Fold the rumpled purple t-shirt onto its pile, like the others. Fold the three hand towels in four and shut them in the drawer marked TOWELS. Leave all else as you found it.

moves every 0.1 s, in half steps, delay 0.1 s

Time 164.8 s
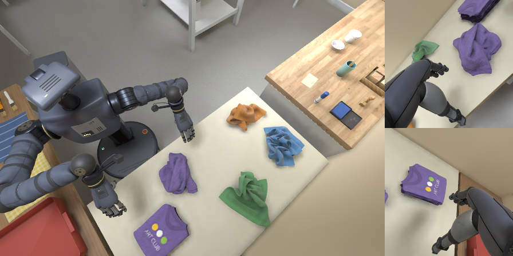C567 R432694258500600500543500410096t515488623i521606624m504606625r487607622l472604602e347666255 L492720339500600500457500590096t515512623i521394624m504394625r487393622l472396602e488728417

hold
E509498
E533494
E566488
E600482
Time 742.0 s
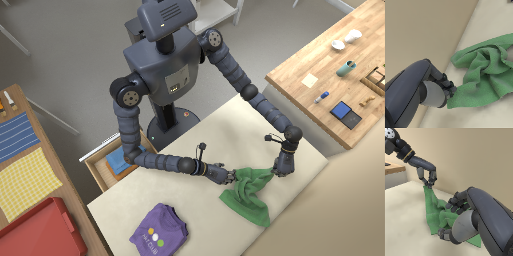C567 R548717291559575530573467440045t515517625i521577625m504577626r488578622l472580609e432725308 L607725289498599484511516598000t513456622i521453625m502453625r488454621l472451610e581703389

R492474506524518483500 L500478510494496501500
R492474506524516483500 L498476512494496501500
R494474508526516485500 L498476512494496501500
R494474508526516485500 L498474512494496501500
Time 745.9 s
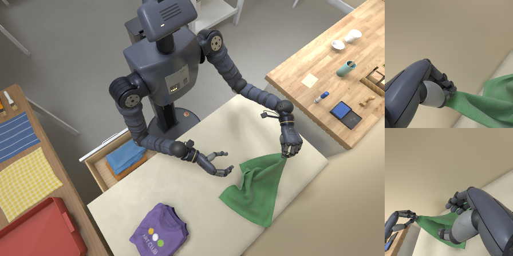C567 R544695295594521529529500404045t515517625i521577625m504577626r488578622l472580609e437737335 L612702304505573432498568573000t513456622i521453625m502453626r488454621l472451610e574721412

L505480519468496497500
L503478518466494498500
L502478517466494498500
L499476514466496498500
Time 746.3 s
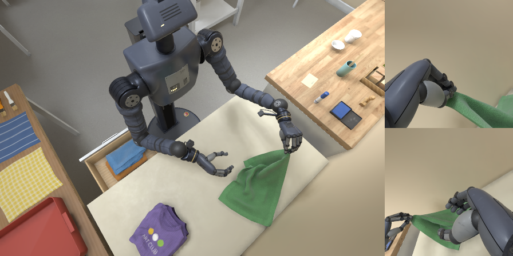C567 R544695295594521529529500404045t515517625i521577625m504577626r488578622l472580609e437737335 L614697308510554416497584554000t513456622i521453625m502453626r488454621l472451610e567727416

L497476513467496499500
L497474513467494499500e460516485
L497478510474496497500e469512487
Lt504487495i498508496m502501498r500496500l500496500
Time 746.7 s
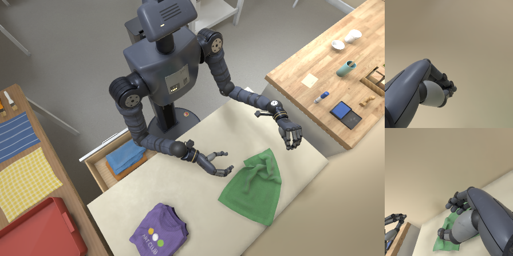C567 R544695295594521529529500404045t515517625i521577625m504577626r488578622l472580609e437737335 L614690310514531406496595531000t513455621i522453625m503455625r488454621l472451610e558731414

L500498500497500500500
Lt505478489i498515493m502504496
Lt505477488i499518491
R503504500496496505500e489494478 L499500502498500499500t504485491i500512494m499501498r499495501l499496500
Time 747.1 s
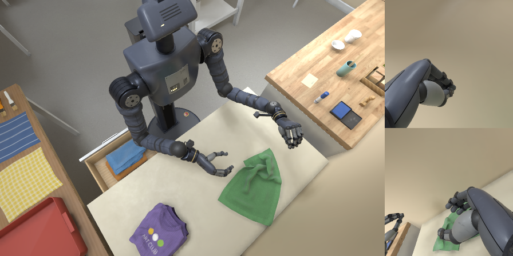C567 R544695295594521529529500404045t515517625i521577625m504577626r488578622l472580609e437737335 L614689311514526405497597526000t514454621i520449626m505452625r488450621l472448610e556732413

R507512501490492510500e482488459 L500500503496500499500t501506499i501494500m499488501r499488501l499487501e497502503
R512518502486488514500 L503502505493498499500t500528502i502477501m498472503r500478501l499478500e494504501
R516524503482482519500 L504504508490498500500t500533504i500474502m499477502r501483500
R519526505479480522500 L505506509494498501500i500480500m500487499l501487499
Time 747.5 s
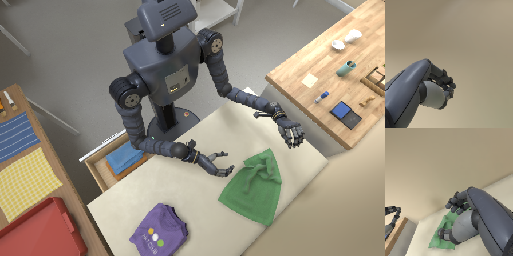C567 R546698295590529532534495406045t515517625i521577625m504577626r488578622l472580609e434735328 L614689312515523404497597523006t514461621i522441626m503439626r487437622l471435611e555732413

R522528505478480523500 L507508511504498501500t500510500i499492499m501493498r500492499l501493499
R525528508478482523500 L510512516517500504500t500503500
R528530507478482523500 L512520520529500506500m500497500
R531532510479480522500 L515532523533498507500t500500501
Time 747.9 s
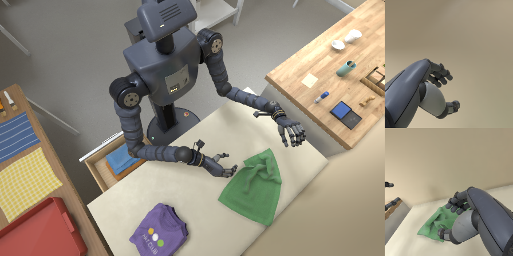C567 R550705297579549538549488414045t515517625i521577625m504577626r488578622l472580609e435730316 L615691314516526405496597526047t514485623i522422626m504423625r488423621l472421609e556732416

R532532511479480522500 L514542524535498505500
R534532512477480522500 L514550524536498506500t501499501i499501500
R535532514477482522500 L514556524536498506500t501499500
R535534514479482522500 L513560521536498506500m501501500
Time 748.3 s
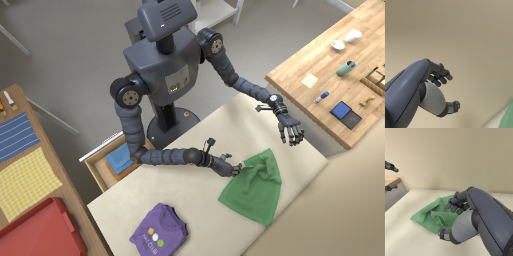C567 R556713299563567539564484425045t515517625i521577625m504577626r488578622l472580609e440725308 L618701319515550415491586550048t514485624i522422626m503422626r488422621l472421609e567728431

R535534514479480522500 L510560519536498506500
R534534512479480522500 L509556515536500506500
R532532511479482522500 L502552510536500506500
R531532513479482522500 L501548506536502506500
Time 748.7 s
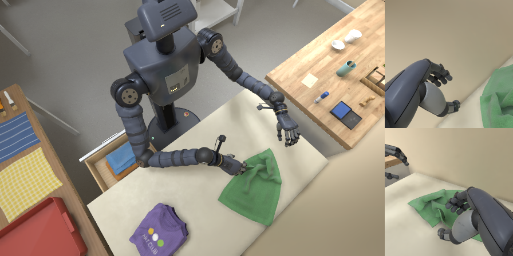C567 R564721302545582535576485437045t515517625i521577625m504577626r488578622l472580609e450720303 L621714324513572432487569571046t515484624i521423626m504423626r488422621l472421609e572723437

R530532511479482519500 L499544502535504505500
R530534511479484519500 L497542500536506504500
R528534510482484519500 L496542499536506504500
R527534512482484519500e541470487 L496542499536506504500
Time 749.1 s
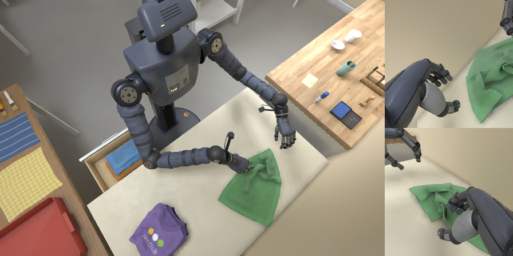C567 R570729304527593526586489450045t515517625i521577625m504577626r488578622l472580609e459715301 L620725326508588453486548587046t515484624i521423626m504423626r488422621l472421609e578720435

R527534512482484519500e541466487 L497542497535508505500
R526532509479484519500 L498542499535508505500
R525532510482484519500 L497540497536506504500
R522532511483484517500 L497538497535506505500
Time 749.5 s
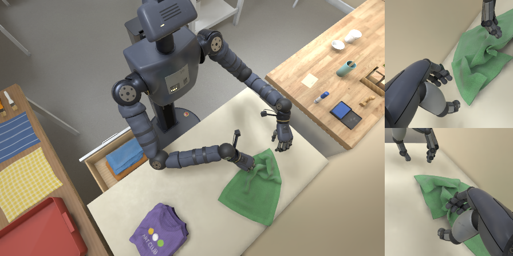C567 R575737306509599513593497464045t515517625i521577625m504577626r488578622l472580609e471708300 L619736326503598481490519598046t515484624i521423626m504423626r488422621l472421609e584714426

R521530509484486516500 L498534496530506504500
R518524507487488513500 L500528497524504502500
R512516505490492510500 L498520499517504501500
R505510504493496505500 L498510499510502500500
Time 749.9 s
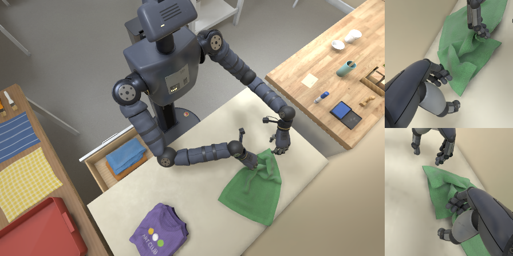C567 R579743307498600504596504473045t515517625i521577625m504577626r488578622l472580609e478705301 L619743327500600501493500600046t515484624i521423626m504423626r488422621l472421609e586711420

L498502499
hold
R500498500500500500500 L499500502500500500500
hold
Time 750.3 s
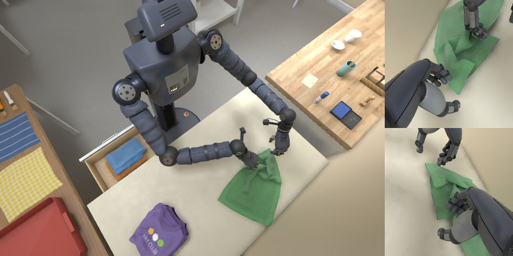C567 R580744308495600501597505474045t515517625i521577625m504577626r488578622l472580609e479705302 L619744327500600505494495600046t515484624i521423626m504423626r488422621l472421609e586711418

R500506500 L500506500
R500514500 L498514499
R500524500 L498524499
R500530500 L498528499500502500500
